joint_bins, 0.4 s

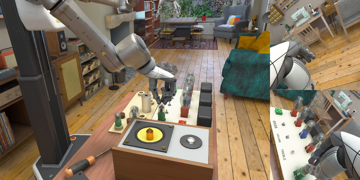R joints 67 77 -114 93 28 -1 65, 626 -447 151, 0 0 -100, 90 44 0, 2, tips 17 42 133, 25 60 135, 7 60 135, -11 43 71. L joints 58 46 -45 115 44 -95 65, 677 166 397, 0 0 -100, -100 0 0, 104, tips 9 10 133, 25 -112 135, 7 -113 135, -11 -113 131. Torso joints 860. Camera 607 -1113 488, -11 91 -40, 99 9 -5

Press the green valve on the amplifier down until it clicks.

116 124 138 122 126 128 126 11 128 121 130 128 131 130 128 131 130 129 128 130 128 128 128 127 128 128 128 255 128 128 128 128 128 128 128 128 128 128 128 128 128
